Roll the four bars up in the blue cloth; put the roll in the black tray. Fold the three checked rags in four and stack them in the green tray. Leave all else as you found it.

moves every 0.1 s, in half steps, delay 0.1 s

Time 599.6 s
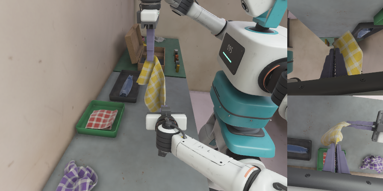C536 R506567395506600500483501402003e540524455 L523614378510540591401509507003e561561263

R511516511502534502500 L490500461476506513500
R513516513502536504500 L490498465476506513500
R513518513500538504500 L492498467477506511500
R513520511500538504500 L491498471477506511500
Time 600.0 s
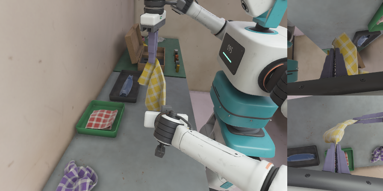C536 R508571397503600501459502409003e541524460 L521614370509556582401501510003e564557261

R513520509500538502500 L491498473477506509500
R513518509500538502500e506496521 L491496473479506508500
R511520509500536500500e506494517 L489496475477506508500
R511518507500534500500 L487494474475506507500
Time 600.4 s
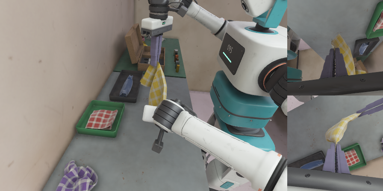C536 R511575400500600500434500425003e541524466 L519613363508570571401496515003e564554261

R511520507500534500500 L485494474475506507500
R511520505500534500500 L485494474475506507500
R513522506500536500500 L485494474475506507500
R513524506500536500500 L485494476475506507500
